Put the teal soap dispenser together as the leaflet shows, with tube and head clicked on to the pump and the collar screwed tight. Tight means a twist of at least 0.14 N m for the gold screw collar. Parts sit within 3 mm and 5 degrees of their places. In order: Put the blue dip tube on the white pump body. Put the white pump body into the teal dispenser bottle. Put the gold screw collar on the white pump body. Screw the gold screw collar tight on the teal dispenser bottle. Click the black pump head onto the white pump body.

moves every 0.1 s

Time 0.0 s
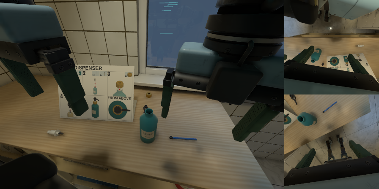C537 R527538279501600500592499460110e594500246 L462527284500600500408500539110e389480262

hold
L499500501
L497500503501499499500
L493499507502498498500
L489498511503497498500e488508496
L484498516505495497500e485511493
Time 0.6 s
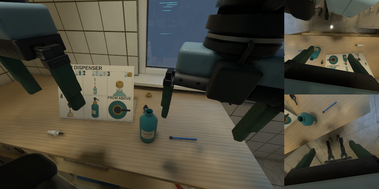C537 R527538278501600500592499460110e594500246 L459527287503600503407501537110e385482262

L480499519506494496500e480516493
L476500522507494495500e476521494
L472501525507493494500e474525495
L470504527507492494500e474529496
L469507528507493494500e475534498
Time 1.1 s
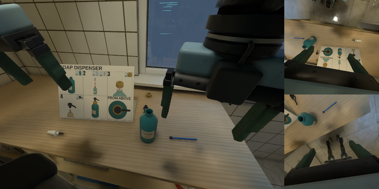C537 R527538279501600500592499460110e594500246 L445528300512598516403508525110e372495259

L470510528508493494500e476539501
L472514529508493494500e478542504
L476517530507495495500e482544509
L482520530506496495500e487545514
L489522530506497496500
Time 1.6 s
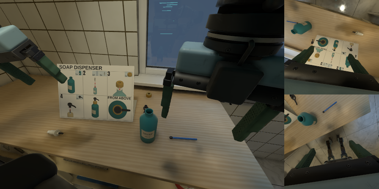C537 R527538278501600500592499460110e594500246 L431536315521593530403516516110e361519263

L496522530507499497500e497543522
L504521529507500498500e503542528
L512519528507501498500e508536530
Re499500500 L518517527507503499500e513532530
L523513524508504501500e516527533
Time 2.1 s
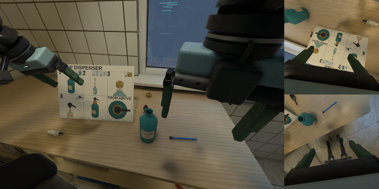C537 R527538279501600500592499460110e594500246 L434547330525589539404519518110e364540277

L529508522509505502500e519522533
L531505519509505502500e522515531
L531502516509504502500e522512528
L530499513509504502500e522507525
L528497510508505502500e520503521
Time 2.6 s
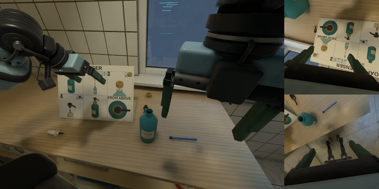C537 R527538279501600500592499460110e594500246 L451550341526582552405510530110e376548294

L524496507507504502500e517500517
L520496506506503502500e515498514
L516496504505503501500
L511497502504502501500
L506498501
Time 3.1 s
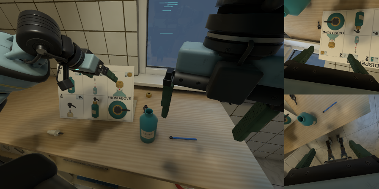C537 R527538278501600500592499460110e594500246 L462547344526577559407503537110e383548301

hold
hold
hold
Re500506504
Re501513509
